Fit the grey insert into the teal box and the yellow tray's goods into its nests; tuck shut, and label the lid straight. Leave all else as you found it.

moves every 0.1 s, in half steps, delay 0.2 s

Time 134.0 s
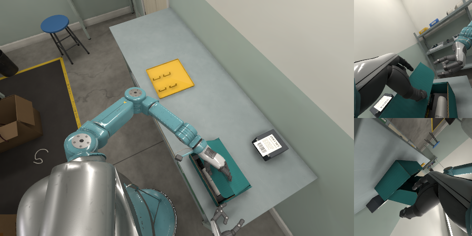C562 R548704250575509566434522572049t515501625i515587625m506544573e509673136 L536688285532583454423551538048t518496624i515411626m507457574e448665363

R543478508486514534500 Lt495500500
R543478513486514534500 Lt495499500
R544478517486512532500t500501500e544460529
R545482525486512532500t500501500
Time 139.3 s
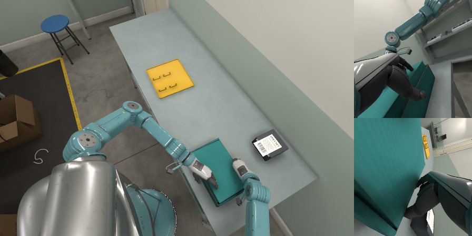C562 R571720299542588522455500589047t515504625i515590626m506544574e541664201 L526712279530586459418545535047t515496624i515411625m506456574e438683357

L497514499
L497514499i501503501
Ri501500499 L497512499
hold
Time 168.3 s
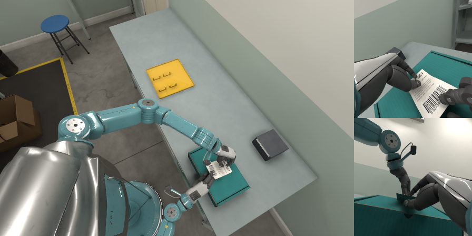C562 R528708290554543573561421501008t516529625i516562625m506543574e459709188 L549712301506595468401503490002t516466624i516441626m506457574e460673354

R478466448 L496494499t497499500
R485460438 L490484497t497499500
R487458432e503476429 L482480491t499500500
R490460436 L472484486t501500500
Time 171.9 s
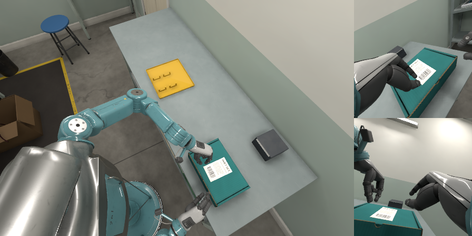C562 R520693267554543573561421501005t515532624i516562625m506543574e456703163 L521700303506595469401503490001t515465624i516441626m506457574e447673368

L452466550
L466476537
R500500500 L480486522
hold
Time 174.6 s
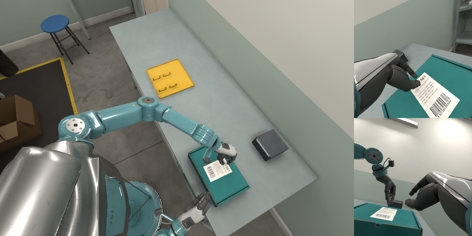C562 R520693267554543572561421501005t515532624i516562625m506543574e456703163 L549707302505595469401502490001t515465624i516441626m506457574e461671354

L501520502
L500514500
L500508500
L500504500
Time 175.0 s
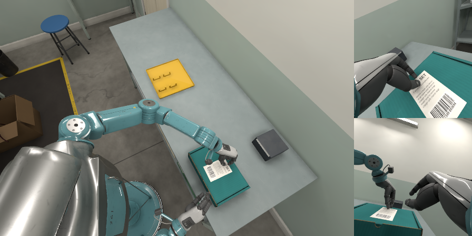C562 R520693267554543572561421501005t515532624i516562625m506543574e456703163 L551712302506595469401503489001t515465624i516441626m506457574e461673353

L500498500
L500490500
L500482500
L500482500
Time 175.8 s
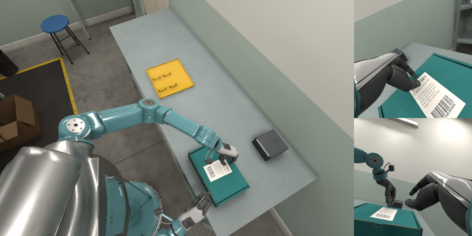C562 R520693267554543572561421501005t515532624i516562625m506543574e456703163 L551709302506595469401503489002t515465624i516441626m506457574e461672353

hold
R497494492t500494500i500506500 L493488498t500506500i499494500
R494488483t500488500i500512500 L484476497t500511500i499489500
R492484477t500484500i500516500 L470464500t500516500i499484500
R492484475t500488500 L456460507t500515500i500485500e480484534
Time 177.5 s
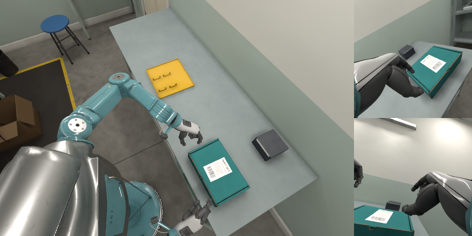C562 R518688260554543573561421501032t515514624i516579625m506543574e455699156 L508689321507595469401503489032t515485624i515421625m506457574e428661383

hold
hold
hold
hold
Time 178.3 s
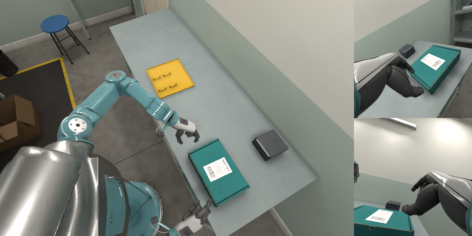C562 R518688260554543572561421501032t515514624i516579625m506543574e455699156 L506688322506595469401503489032t515485624i515421625m506457574e426660384

hold
hold
hold
hold
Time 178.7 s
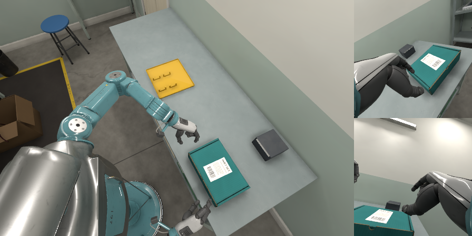C562 R518688260554543572561421501032t515514624i516579625m506543574e455699156 L506688322506595469401503489032t515485624i515421625m506457574e426660384

done
